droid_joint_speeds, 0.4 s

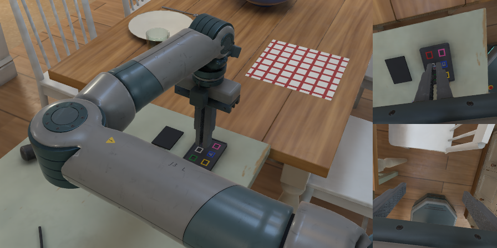R joints 94 -5 -62 58 78 -115 61, 673 80 198, 0 0 -100, 0 -100 0, 128. L joints 96 91 -92 106 91 -94 11, 429 621 37, -1 1 -100, -6 -100 -1, 7. Torso joints 539. Camera -208 339 666, 68 35 -64, 47 -88 2

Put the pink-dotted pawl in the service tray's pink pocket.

[0.00, 0.00, 0.00, 0.01, 0.00, 0.00, 0.00, 0.00, -0.06, -0.08, -0.02, 0.01, -0.02, 0.08, 0.17, 1.00, 0.000]
